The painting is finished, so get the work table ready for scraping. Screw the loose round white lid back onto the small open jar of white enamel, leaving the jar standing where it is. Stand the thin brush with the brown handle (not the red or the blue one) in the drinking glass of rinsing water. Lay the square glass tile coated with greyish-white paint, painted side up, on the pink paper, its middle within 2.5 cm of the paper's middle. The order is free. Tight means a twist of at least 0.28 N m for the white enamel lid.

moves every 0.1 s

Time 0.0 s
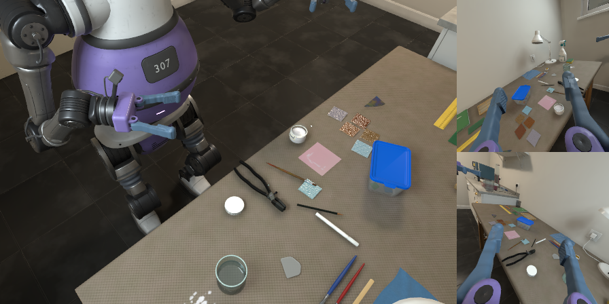C550 R471627381600507501501499400100e365676412 L574613474501507400400499499100e514655559

hold
L501503499502500496500
L502507498505499490497
L503512497509499484500
L504517496513500478500
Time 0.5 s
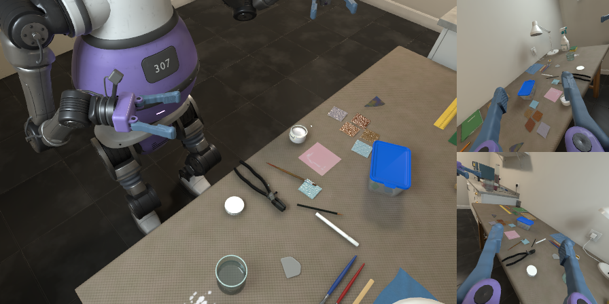C550 R471626381600507501501499400100e365676412 L575617473504517401402518499097e515654560

L505520495515502475500
L506522494516503474496
L507524493517504474500
L508526493518506474500
L508528492518507475500
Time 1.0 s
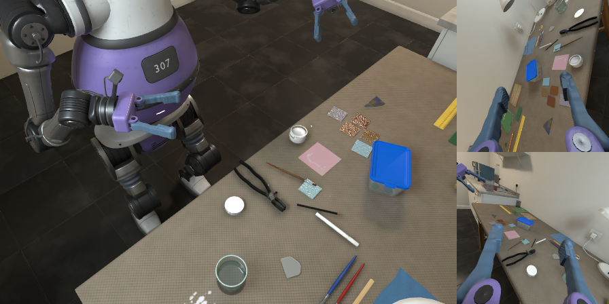C550 R471627381600507501501499400100e365676412 L578630469511543410423561520093e519649562

L509529491518508476495
L509530491519510476500
L510531491519511477500
L509531492519512478500
L508529492520513479496
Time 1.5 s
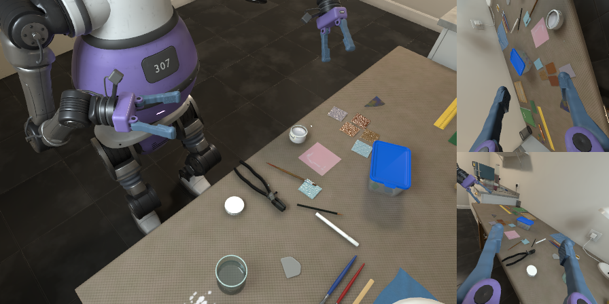C550 R471627381600507501501499400100e365676412 L583648464519566427464574557085e526640564

L508527493520515481500e522471501
L507526493520516482500
L507527494521516483500
L507526495521517484496
L506525496521519486500
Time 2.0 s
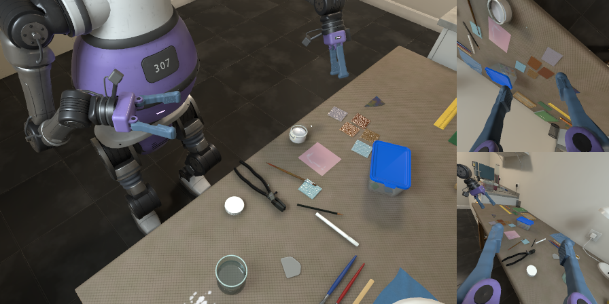C550 R471627381600507501501499400100e365676412 L588663460524584451510549587080e539625561

L505525496521520487497
L504526496521520489500
L504525496522520490500
L504522497521520492500
L503520498519519494500
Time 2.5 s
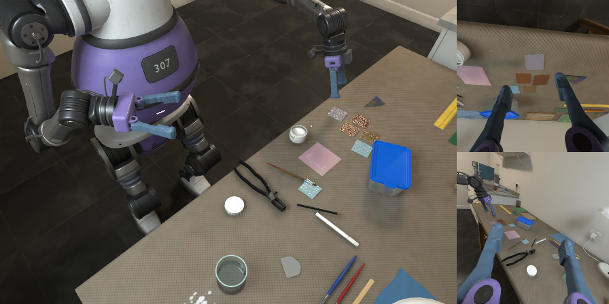C550 R471627381600507501501499400100e365676412 L590676458527593477550507586077e546630547

L502516499515515496500
L501512499510510497497
L500507499505505499497
L500502500502501500497
hold
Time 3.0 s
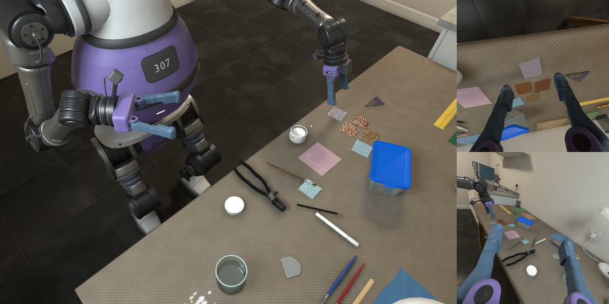C550 R471627381600507501501499400100e365676412 L591680458528595486561493579074e548633541

L500500500500500500500
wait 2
L500501499500500500496
L502509498501501504500
L505518496502501508494
L508524495504501510500
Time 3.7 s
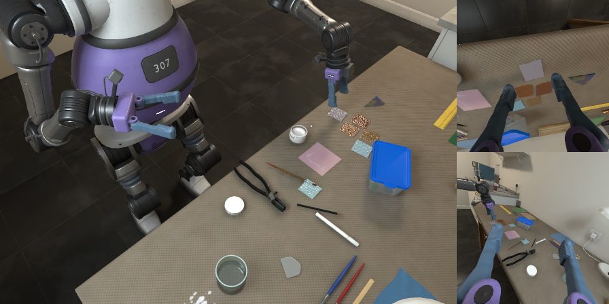C550 R471626381600507501501499400100e365676412 L592684457522597488562496578064e548635537

L508527495504501511500
L505523496503501508500
L503518498501501504500
L502515499500500501500
L501513500
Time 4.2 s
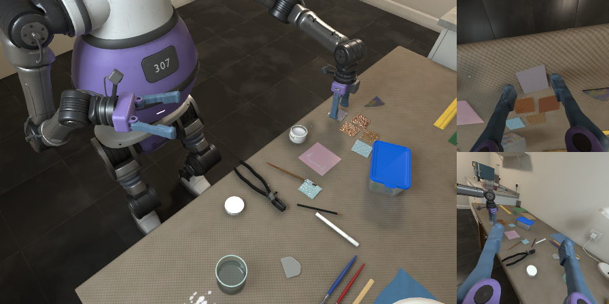C550 R471626381600507501501499400100e365676412 L595696455509599492564500577064e548639528

L500508500
hold
hold
L500500500500500500474
hold
hold
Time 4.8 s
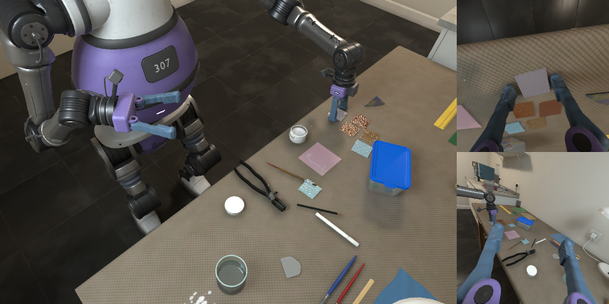C550 R471627381600507501501499400100e365676412 L595698455510599492564500577062e548640528

hold
L500500500
hold
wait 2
L500496500
L500492500
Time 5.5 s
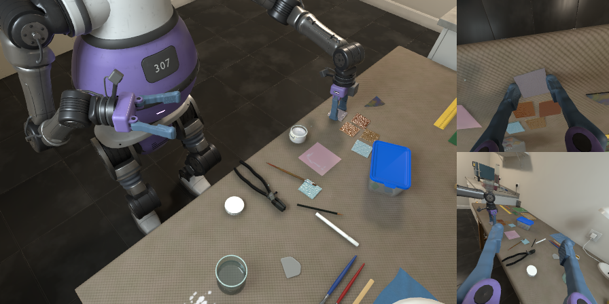C550 R471627381600507501501499400100e365676412 L595698455510599492564500577049e548640528

L500487500
L500486500
L500491500
hold
hold
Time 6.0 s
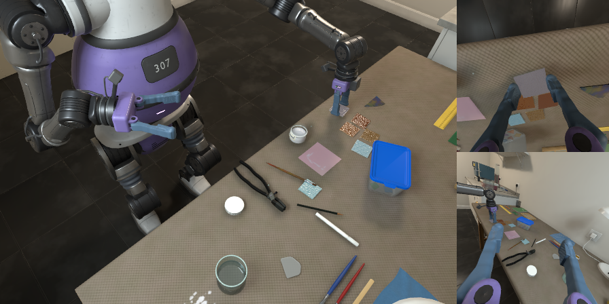C550 R471627381600507501501499400100e365676412 L595693455510599492564500577049e548638529

L497493491498500497500
L492486481496500494500
L487484471494500492500
L484486462494500491500
L481490457495500493500
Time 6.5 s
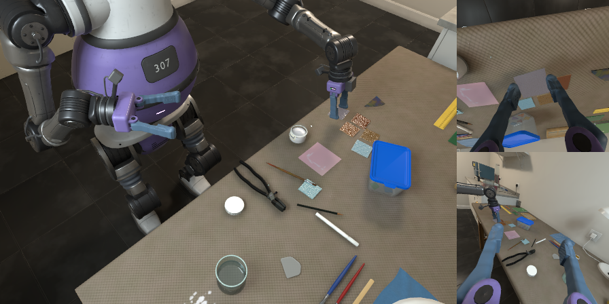C550 R471626381600507501501499400100e365676412 L589686443521597484564499577049e548640526

L480494455497500496500
L480498455499500499500
L479501455500500501500
L478505456502500504500
L479510458505500507500
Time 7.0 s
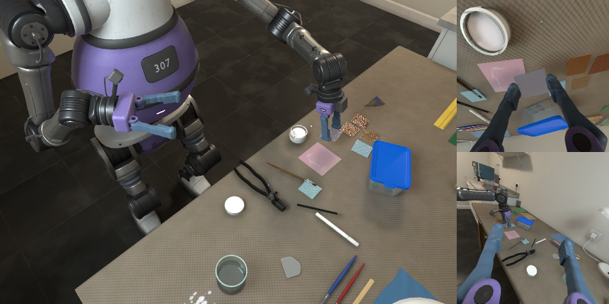C550 R471626381600507501501499400100e365676412 L578686418521596483564499577048e546645504

L483517465507500509500
L486524475507500509500
L492525486504500506500
L497521494
L499512499
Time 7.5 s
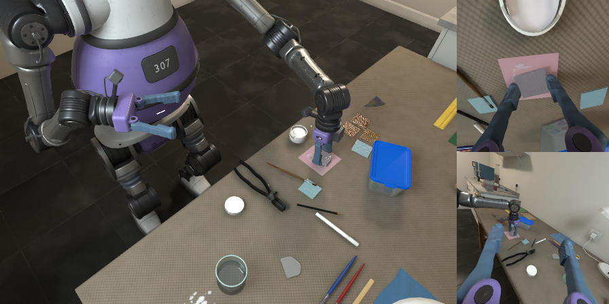C550 R471627381600507501501499400100e365676412 L571697406509599493563500577048e541645486

hold
hold
L500501500500500500515
hold
hold
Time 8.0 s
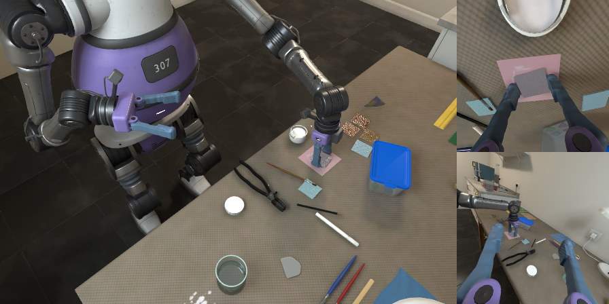C550 R471627381600507501501499400100e365676412 L571698406509599492564500577061e541646486

hold
L500499500
L500489500
L499477499499500499495
L494470495494499497500
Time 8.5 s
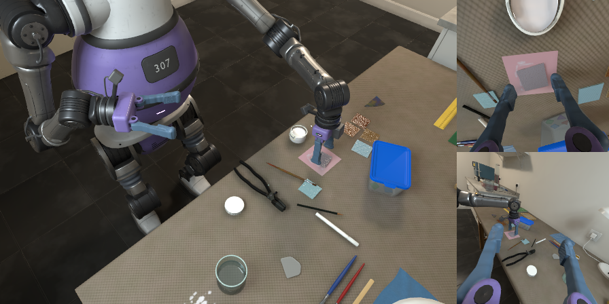C550 R471627381600507501501499400100e365676412 L571691405511599490563501577063e541645487

L488470491489497495490e505502514
L478477485488496495500
L468486479490496497495
L463496476493496499500
L466504478496496501496
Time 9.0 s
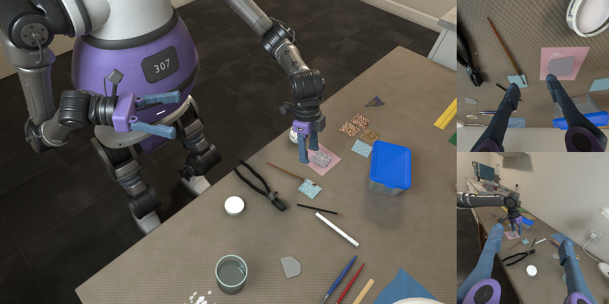C550 R471627381600507501501499400100e365676412 L555683396518595474558511581045e539648488

L473509483499497502500
L482510489500498502500
L491507495
hold
hold
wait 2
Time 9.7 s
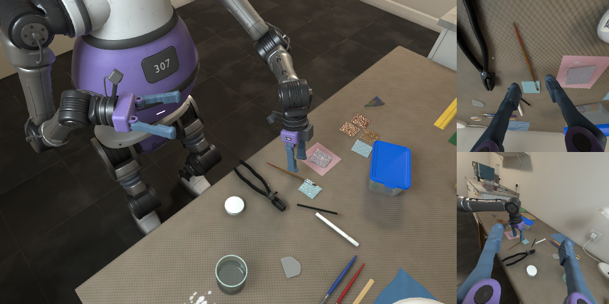C550 R471626381600507501501499400100e365676412 L549686392516595474555513582045e535651484

L502504497504500502490
L504509493509500503475
L505513491511501504500
L505515492512501505479
L504514494509500503500
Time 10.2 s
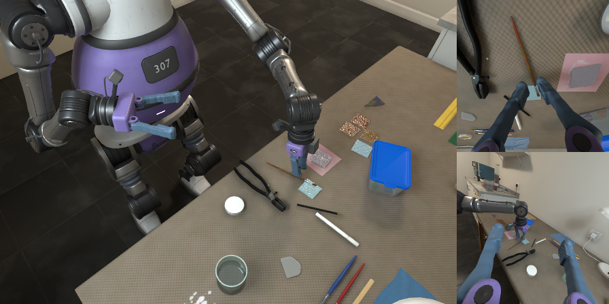C550 R471627381600507501501499400100e365676412 L551692388510599490555503583016e533646473

L502513495505500501500
L501514497
L501513498500500500496
L501513500
L501511500
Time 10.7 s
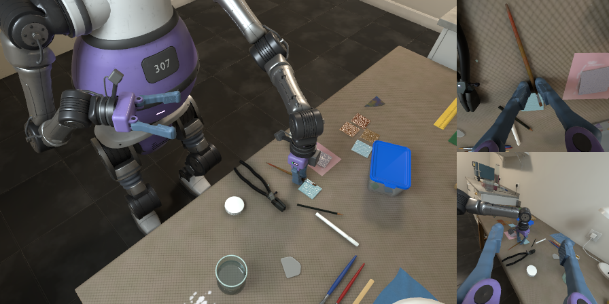C550 R471626381600507501501499400100e365676412 L551699387509599494555500583012e530645468

L500509501500500500495
hold
hold
hold
L500506501
L500494501
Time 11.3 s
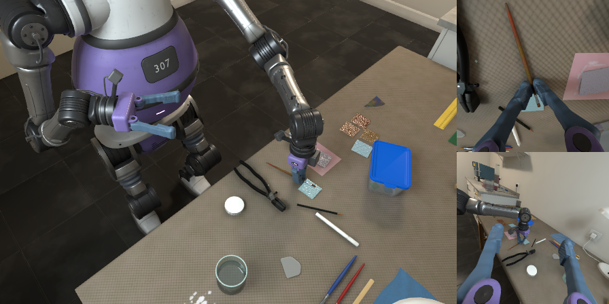C550 R471627381600507501501499400100e365676412 L551699387509599494556500583005e530645468

L500479501
L501467499
L500467500
L500481500
L500494500
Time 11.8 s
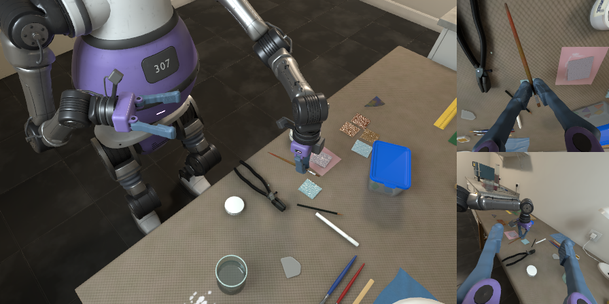C550 R471626381600507501501499400100e365676412 L552686387509599494556500583005e533642468

hold
hold
hold
Le506494502
Le512487503
L501500500e515484504
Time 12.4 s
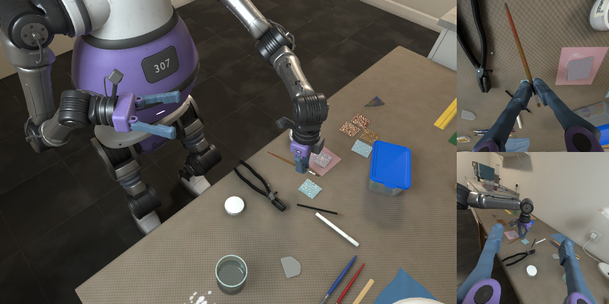C550 R471626381600507501501499400100e365676412 L551686387509599494556500583005e535639469

Le514483503
Le513482503
Le512481502
L500500500e511481501
L499499499e510481502
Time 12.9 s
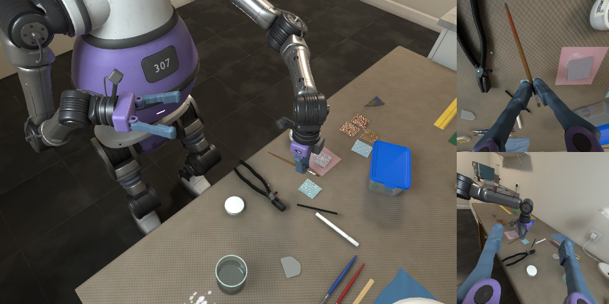C550 R471626381600507501501499400100e365676412 L551686387509599494555500583005e543629470

L498494496497495501500e507489502
L495488491493490502500e504497504
L491483486489484504500
L488480482486480505500
L486480478485478507500
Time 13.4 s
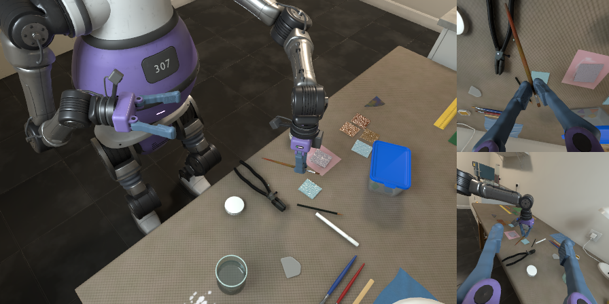C550 R471626381600507501501499400100e365676412 L548679381507598480534516592005e545627472

L484481475485477508500
L481483472485476510500
L480486470485477511500
L479488467485478512500
L477491465484478514500e486511489
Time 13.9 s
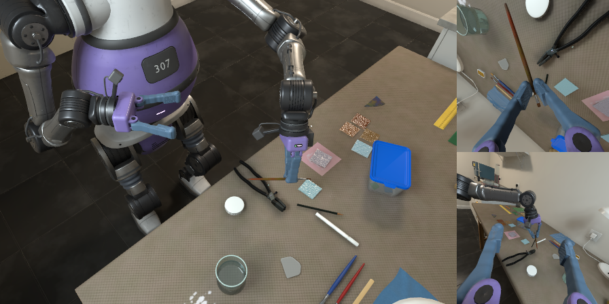C550 R471626381600507501501499400100e365676412 L537670365502590455487544589005e540632469

L475493463485479515500e483510487
L474495461485480516500e479512484
L473497458485480517500e475513482
L472498457486481518500
L471498457486482519500
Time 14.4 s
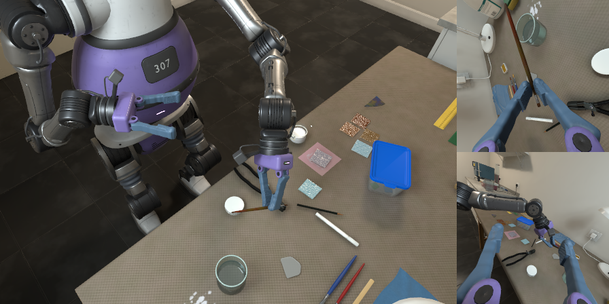C550 R471627381600507501501499400100e365676412 L522667342498574433440553560005e527638459

L471498457486483520500
L473497459486484521500
L475496462486485522500e468500481
L477496466487486523500e471497483
L480495470487488523500
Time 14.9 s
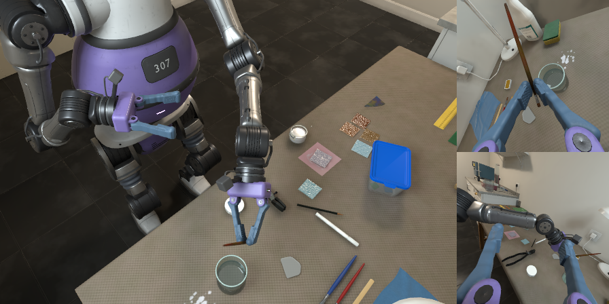C550 R471626381600507501501499400100e365676412 L507665321494553415408531526005e509639447

L483495474488490522500
L486495479489491520500
L490495485492493515500
L494497490495496510500
L497498494497498505500
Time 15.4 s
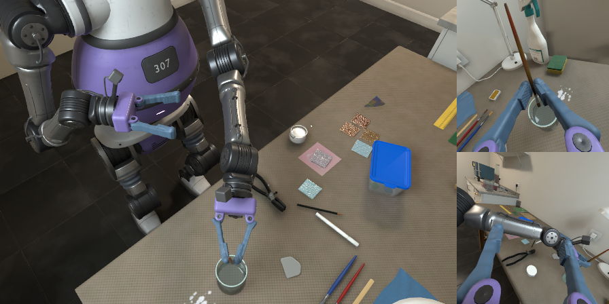C550 R471626381600507501501499400100e365676412 L500663310492535407400501509005e498635441

hold
hold
hold
hold
L500513504
L501525508500501500500
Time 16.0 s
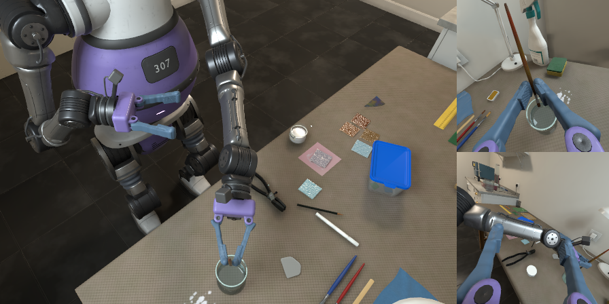C550 R471626381600507501501499400100e365676412 L500665310492534406400500508005e497635441

L502531511
L502531511
L501525508
L500515505
L500507502
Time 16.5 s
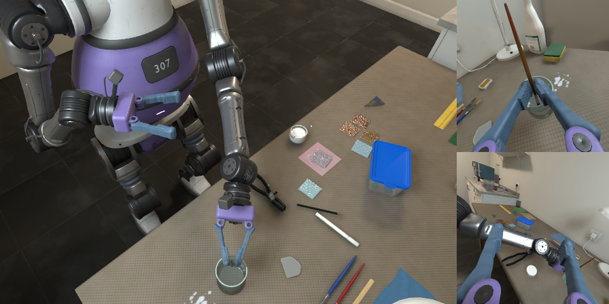C550 R471627381600507501501499400100e365676412 L501679315491534406400500509005e496641444

L500502500500500500508
hold
L500500500
hold
hold
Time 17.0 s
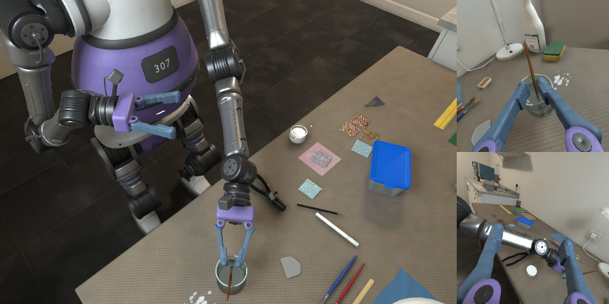C550 R471627381600507501501499400100e365676412 L501680315491534406400500509014e496640444

hold
hold
hold
Le505497500
hold
L501499501e507499501
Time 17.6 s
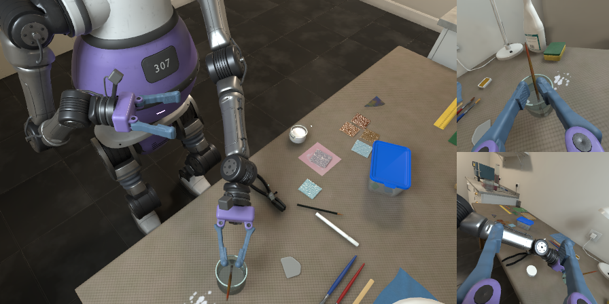C550 R471626381600507501501499400100e365676412 L501679315491534406400500509014e497640444

L500496505e514508509
L500494510e517516516
L499495514
L500492515501500500504
L502491522503501499500
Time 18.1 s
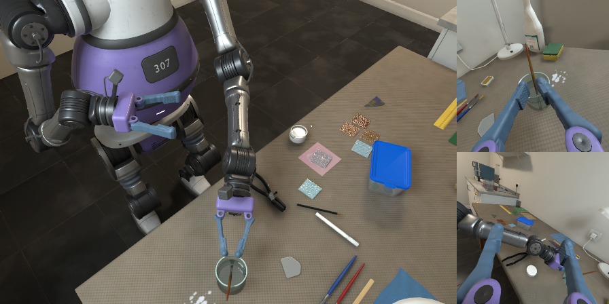C550 R471627381600507501501499400100e365676412 L501677321491535407400500509014e503648452

L503490529505501496515
L503495527508501493500e509515520
L501501518512502490512e506504507
L500505515514504489500e502501501
L500505518514504490511e501501502
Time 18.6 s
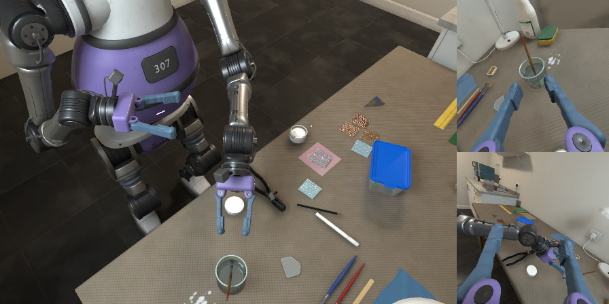C550 R471627381600507501501499400100e365676412 L502675333495552415402513514041e506655460

L500506524514505490500e502502505
L500507528515505490511e500505506
L500508530515505491500e498507507
L500508532515506491512e497507507
L500508531515507491500e501503505
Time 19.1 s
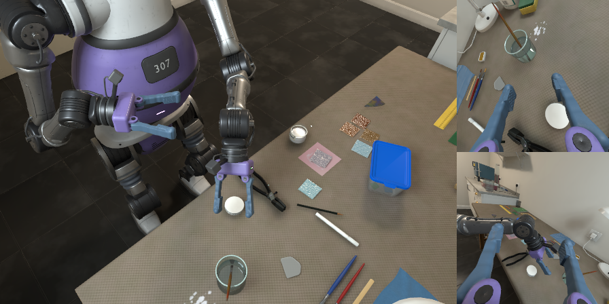C550 R471627381600507501501499400100e365676412 L502679349499574432407525528074e506658464

L500508529515507492511
L500507526515507493500
L500506523516507493511
L499506520515507494500
L500505517514507495505
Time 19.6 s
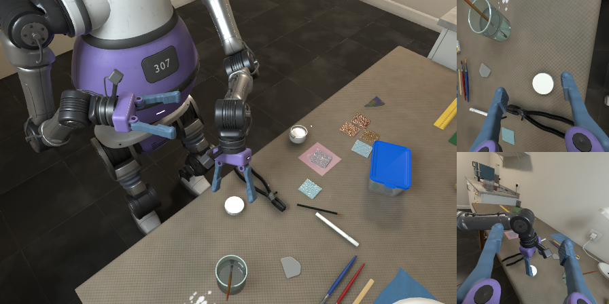C550 R471627381600507501501499400100e365676412 L502682363503589455416527548095e510657464

L500505513512506496500
L500503508509505497500
L500502505
hold
hold
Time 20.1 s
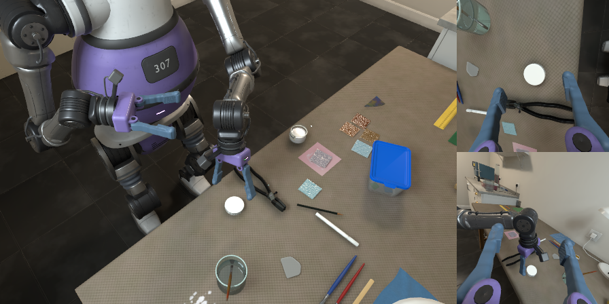C550 R471627381600507501501499400100e365676412 L502684368505594467421524557100e511654462

hold
hold
L500504498504500500493
L500509496509500501482
L501513494513500502500
L502516494515500502472
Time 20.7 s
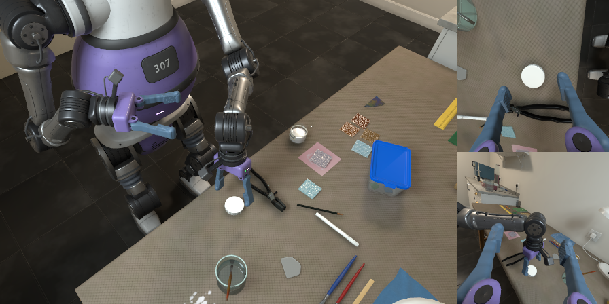C550 R471627381600507501501499400100e365676412 L503688366503598482421513560074e508650456

L501516495515500502500
L500514496513500502500
L500513497509500501500
L500513498505500501500
L501513499
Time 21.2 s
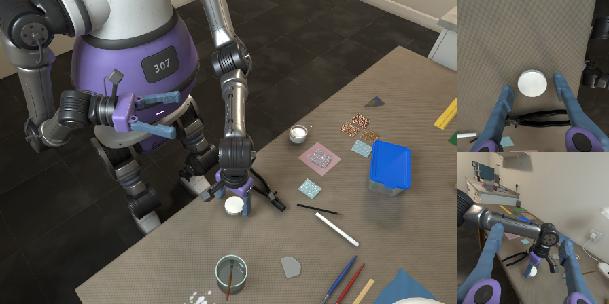C550 R471626381600507501501499400100e365676412 L503696364500600501421499561072e501638444

L501513500
L501508500
hold
hold
L500501500500500500490
L500501500500500500463
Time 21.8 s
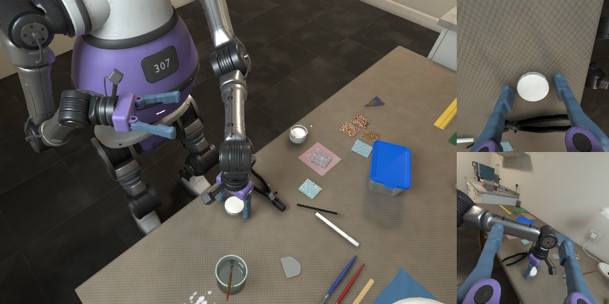C550 R471627381600507501501499400100e365676412 L503699364500600500421500561072e501638444

hold
hold
L500502500
hold
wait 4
L501488502
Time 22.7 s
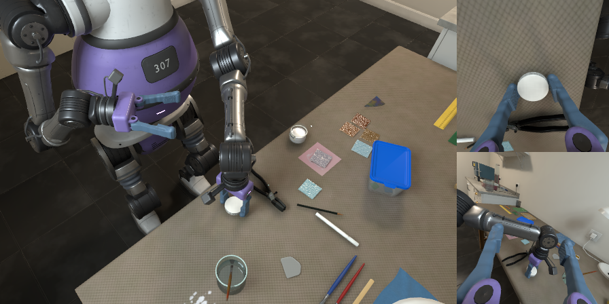C550 R471626381600507501501499400100e365676412 L503699364500600500421500561052e501638443

L503474504499499499500
L508463508495498496500e522511516
L513457514492498494500
L518457521490498493500
L522460525489497493500
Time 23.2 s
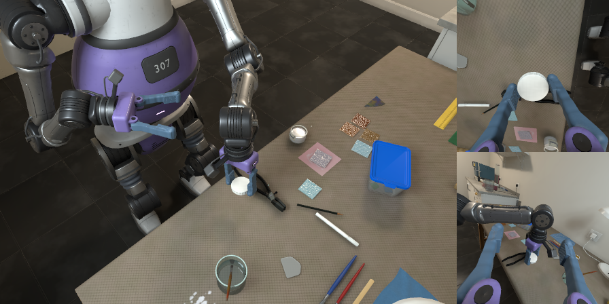C550 R471627381600507501501499400100e365676412 L509679370509599488420514558052e512645453

L526467530490498494500
L530476535491498495500
L533485539493499497500e527513541
L534490541494500499500e527510543
L534494541496500501500e523510544
